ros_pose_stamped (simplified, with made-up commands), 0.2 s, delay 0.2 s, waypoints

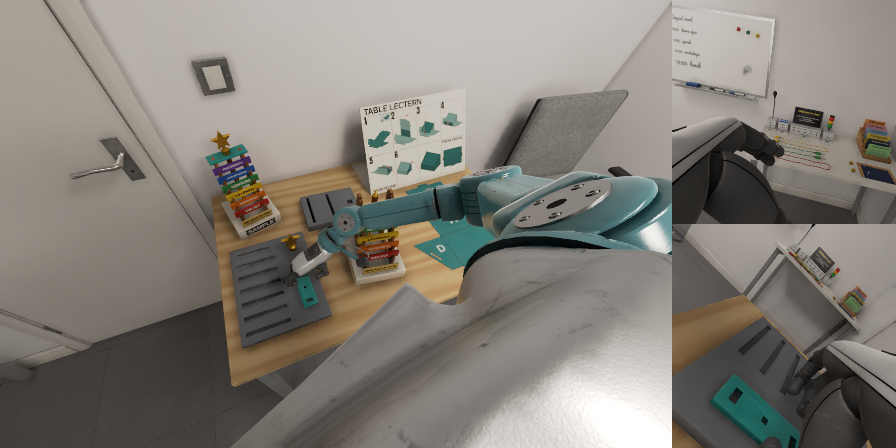R 381 -205 845, 5 12 -99, 33 94 12, 31, tips 16 15 107, 16 78 108, 6 43 74. L 381 484 1345, 75 14 -64, 15 -99 -4, 96, tips 15 12 123, 21 -106 124, 4 -106 125. Base. Head -42 51. Camera 90 -51 1480, 47 -42 -77, -67 -75 0
right_pose: {position: {x: 0.3809, y: -0.2047, z: 0.8451}, orientation: {x: 0.169, y: 0.984, z: 0.061, w: 0.013}}
right_gripper: {position: 0.0307}
right_thumb: {thumb_x: 0.0164, thumb_y: 0.0151, thumb_z: 0.1071}
right_index: {index_x: 0.0162, index_y: 0.0783, index_z: 0.1081}
right_middle: {middle_x: 0.0063, middle_y: 0.0434, middle_z: 0.0743}
left_pose: {position: {x: 0.3811, y: 0.4843, z: 1.3446}, orientation: {x: -0.905, y: -0.061, z: -0.419, w: 0.051}}
left_gripper: {position: 0.0960}
left_thumb: {thumb_x: 0.0151, thumb_y: 0.0120, thumb_z: 0.1231}
left_index: {index_x: 0.0212, index_y: -0.1056, index_z: 0.1243}
left_middle: {middle_x: 0.0041, middle_y: -0.1062, middle_z: 0.1253}
base: {forward: 0.0000, left: 0.0000, turn_left: 0.000}
head: {pan: -0.729, tilt: 0.887}

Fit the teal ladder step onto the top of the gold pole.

right_pose: {position: {x: 0.3825, y: -0.2020, z: 0.8290}, orientation: {x: 0.169, y: 0.985, z: 0.032, w: 0.010}}
right_thumb: {thumb_x: 0.0163, thumb_y: 0.0150, thumb_z: 0.1071}
right_index: {index_x: 0.0161, index_y: 0.0784, index_z: 0.1081}
right_middle: {middle_x: 0.0063, middle_y: 0.0435, middle_z: 0.0744}
left_pose: {position: {x: 0.3815, y: 0.4844, z: 1.3440}, orientation: {x: -0.905, y: -0.061, z: -0.418, w: 0.051}}
base: {forward: -0.0001, left: 0.0000, turn_left: 0.000}
